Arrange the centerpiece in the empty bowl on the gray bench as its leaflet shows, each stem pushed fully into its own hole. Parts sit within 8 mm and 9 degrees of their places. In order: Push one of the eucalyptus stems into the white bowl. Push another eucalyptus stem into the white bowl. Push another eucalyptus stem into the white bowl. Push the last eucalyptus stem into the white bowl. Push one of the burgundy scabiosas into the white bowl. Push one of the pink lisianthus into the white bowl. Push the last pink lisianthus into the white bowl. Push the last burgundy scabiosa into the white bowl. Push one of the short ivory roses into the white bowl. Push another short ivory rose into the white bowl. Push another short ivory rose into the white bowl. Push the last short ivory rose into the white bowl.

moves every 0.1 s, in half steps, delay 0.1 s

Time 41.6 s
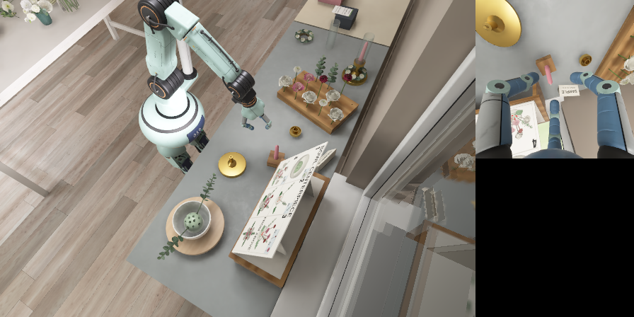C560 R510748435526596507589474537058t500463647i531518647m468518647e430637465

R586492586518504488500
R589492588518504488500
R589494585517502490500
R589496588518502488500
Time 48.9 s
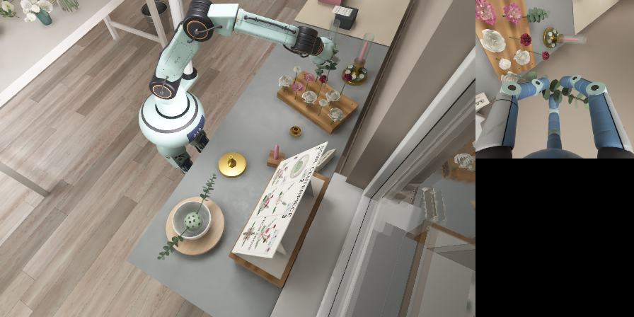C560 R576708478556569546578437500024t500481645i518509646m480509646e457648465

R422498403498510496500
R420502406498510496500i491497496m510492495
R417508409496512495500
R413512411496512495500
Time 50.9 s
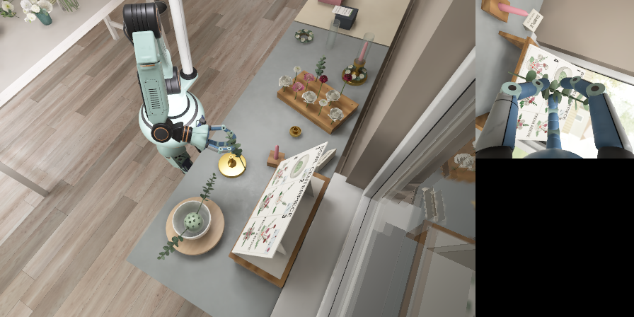C560 R478729396595530494527408471024t500482645i516510646m479508646e419638451

R395540447499518477500t499507497i494497498m512493494
R394540449499518477500
R397542451500516476500
R396542453502516477500
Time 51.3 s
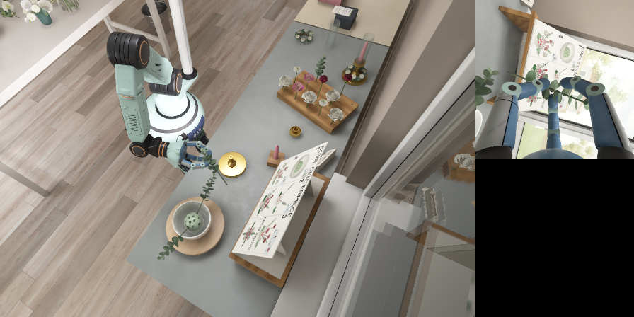C560 R453737382597510480503405469024t500482645i517510646m479509646e405651424

R395542455501514478500
R394540456501512478500
R394542459502512480500
R399540462501512481500
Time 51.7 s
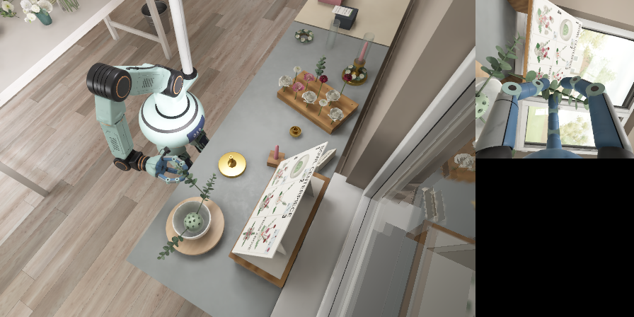C560 R432745373596496471487406469024t500482645i517510646m479509646e391662412

R408536467502510484500
R419534472502508487500
R427530475502506487500
R442524481501506488500
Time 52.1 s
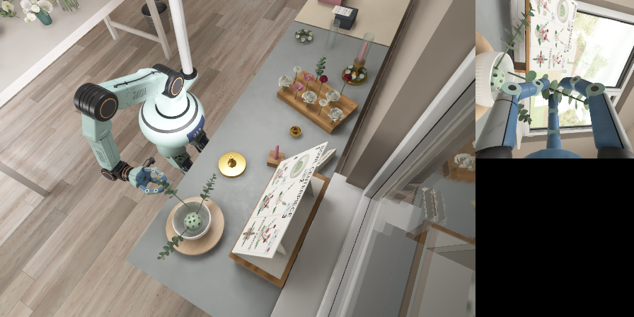C560 R412752366593485465474409469024t500482645i517510646m479509646e375677406

R456520486501504491500
R470514491501504496500t499505498i496499498m511494494
R480510493500502497500t499503499i497499499m509495496
R486508495500502497500t499503499
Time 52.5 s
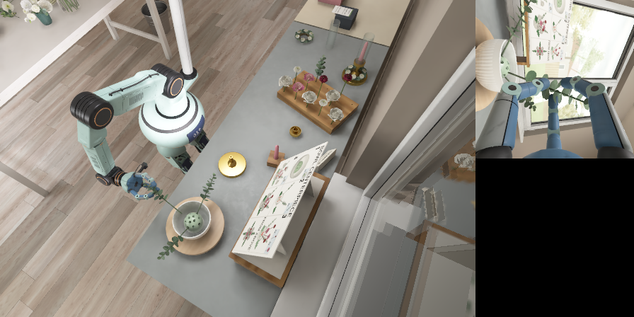C560 R403756363591480463468410470024t500482645i517511646m479509646e367686404

R491506496t499503499
R494504498t499503499
R497504500
R498502499
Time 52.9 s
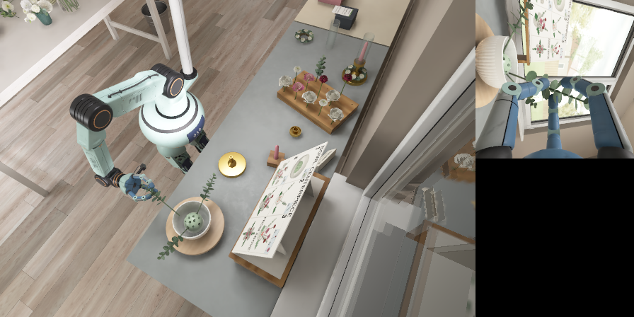C560 R401757363590479462467411470025t500482645i517510646m479509646e366687404

hold
hold
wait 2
R495496504502500501500
R488490506503500500500
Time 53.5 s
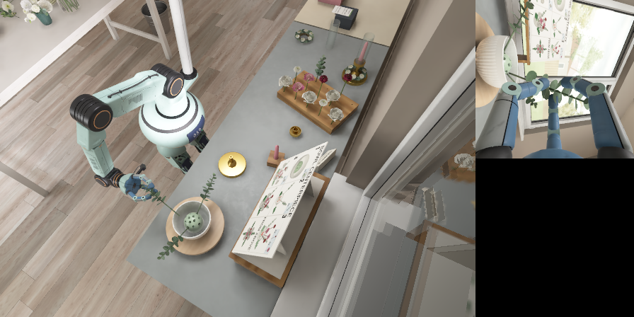C560 R401757362590479462467411470025t500481645i517510646m479509646e366687404

R483486510506500499500
R482486512510498500500
R479482512513498499500
R474478513514498498500
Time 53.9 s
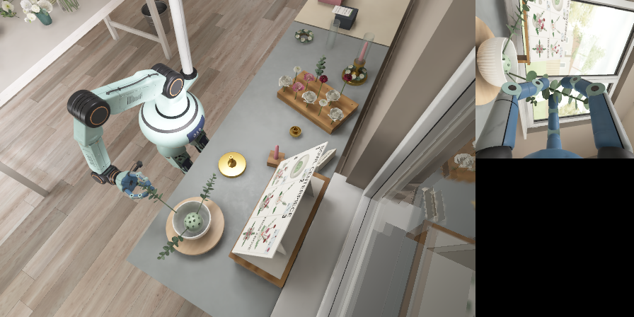C560 R397754365590481461467413464025t500482645i517510646m479509646e363683408

R468474517518498498500
R463468520523498499500
R455460525531498498500i495500498m510495495
R451452527538498498500t499505498i494499498m511494495
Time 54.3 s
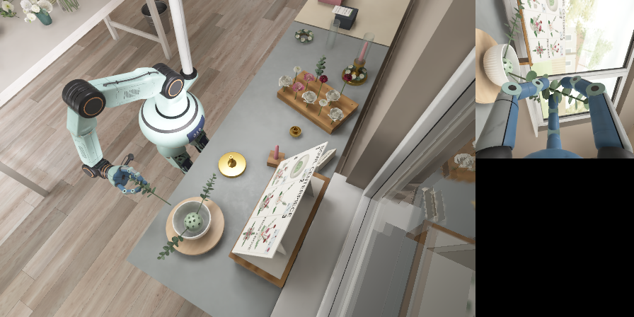C560 R390748369591487460466420451025t500482645i517510646m479509646e361675416

R450446528544500500500t499506498i493498498m513493494
R451442527548502498500t499506497i493498497
R458442521550504499500t499506497
R464442519553506501500t499506497
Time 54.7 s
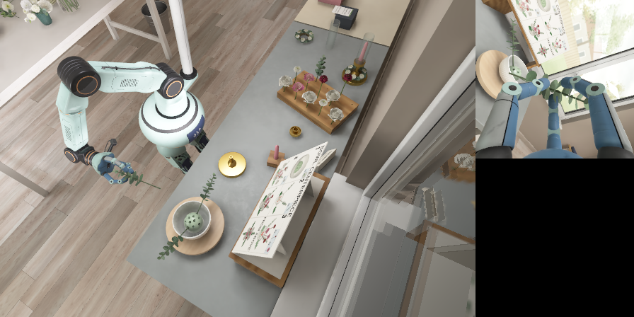C560 R379736375590500457465442426024t500482645i517510646m479509646e363661429

R476446513553508501500t499505498
R487448508553510501500
R496452502552514503500
R505456496553518506500
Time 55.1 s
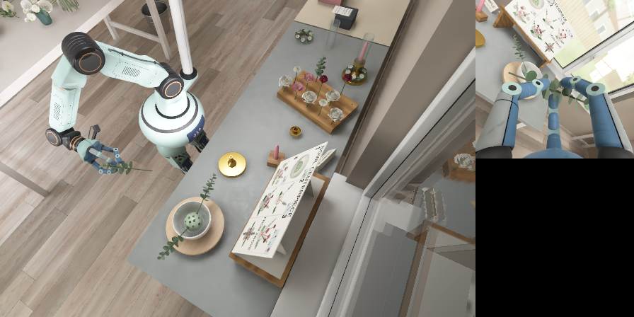C560 R375726377588517455461471413024t500482645i517511646m479509646e369652437

R514462490551520507500
R522470486549522508500
R528476485549524508500
R529482484547528509500t499504498i495499498m512494494
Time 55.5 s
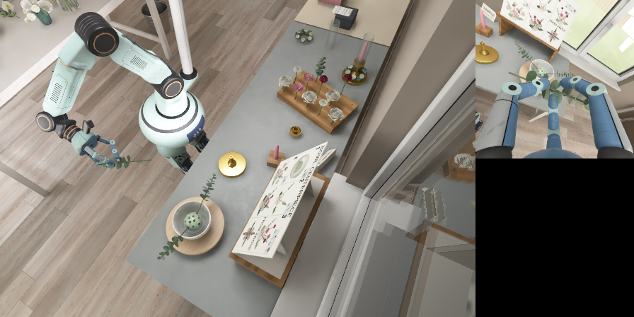C560 R378718375578543454447507416024t500482645i517511646m479509646e387641448

R530486482545530510500t499503499i496499499m510495495
R533490482543532509500t499502499m510495496
R533494482542534510500
R533498482541536512500
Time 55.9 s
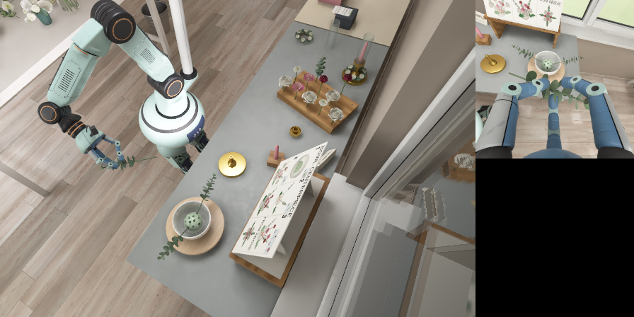C560 R384716371564564457428528436025t500482645i517510646m479509646e400637454

R532502483539540511500t499503499m510495495
R532508483536542511500t499504499i494499498m511494495
R529512484532542510500t499505498i493498497m513493494
R528516485530544509500t499506498i492498497m513493493
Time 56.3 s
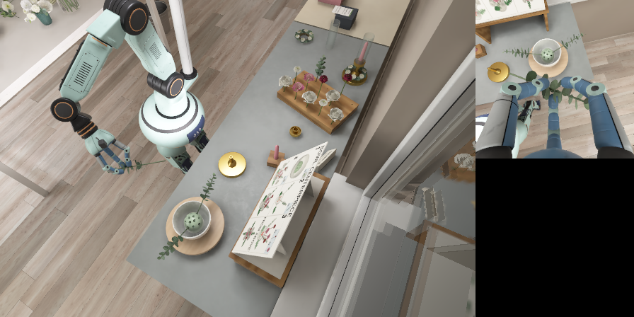C560 R390718368547579461413535466025t500482645i517510646m479509646e407636458

R525522486530546509500t499505498i494499498m512494494
R522526486527548510500t499506498i493499498m513493494
R520532490523550509500t499505498
R516536492521550508500t499505497m513493493
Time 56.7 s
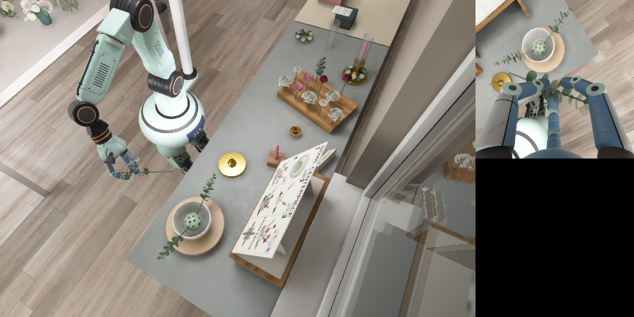C560 R395724365525591468405530510024t500482645i517511646m479509646e411635459

R513544492519550508500t499505498i493498497
R513550492517552507500
R512554494514550505500
R512554494511548505500
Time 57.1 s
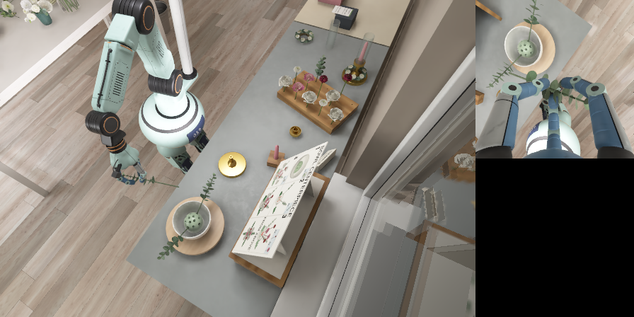C560 R398734363509596475415520549024t500482645i517511646m479509646e412637454

R513554495507544505500
R515550493505536503500
R512546494503530502500t499504498i495499498m512494494
R510538493503524502500t499503499i496499499m510495496
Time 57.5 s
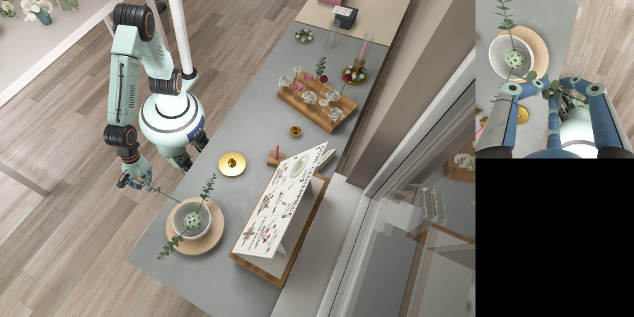C560 R400746362498598480433514573024t500482645i517511646m479509646e413639447

R511528495502516501500t499502499
R508520496499512502500t499502499
R504514498499508502500t499502499
R503510500502506501500
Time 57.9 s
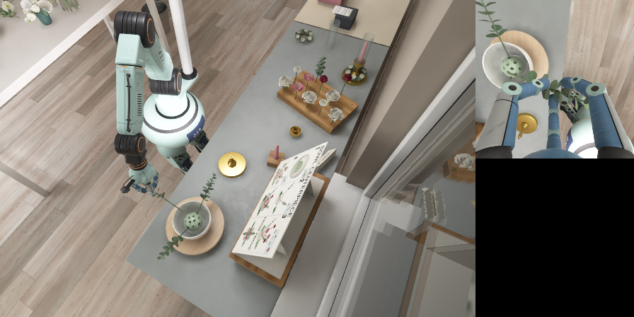C560 R402751361495598481442513580025t500482645i517511646m479509646e414640444

R503506500
R503506500500502500500
hold
hold
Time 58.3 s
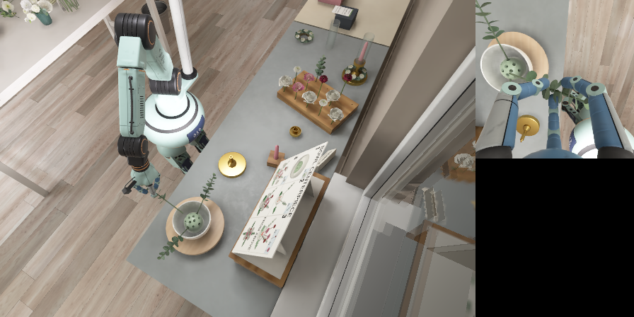C560 R403753361493598481444512582025t500482645i517510646m479509646e414641442

hold
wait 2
R496510502
R490520507
R487528508
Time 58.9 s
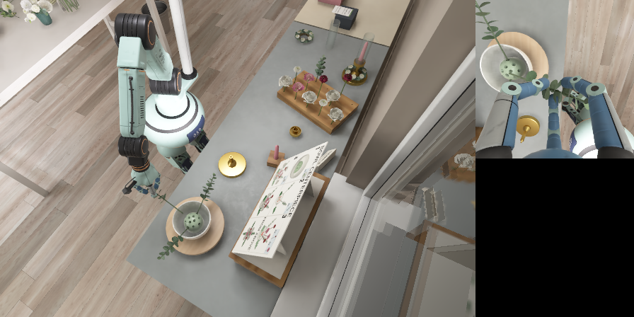C560 R402755361493598481444512582025t500482645i517510646m479509646e414641442

R487532508
R493530507
R497528505
R502526501
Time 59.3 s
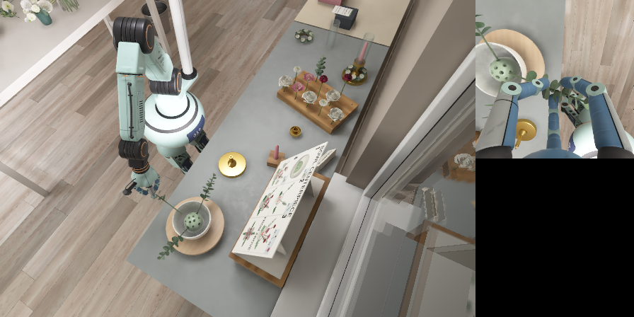C560 R400760363494598481444512582025t500482645i517510646m479509646e413642439

R506520499
R508514496
R511512495
R511508495
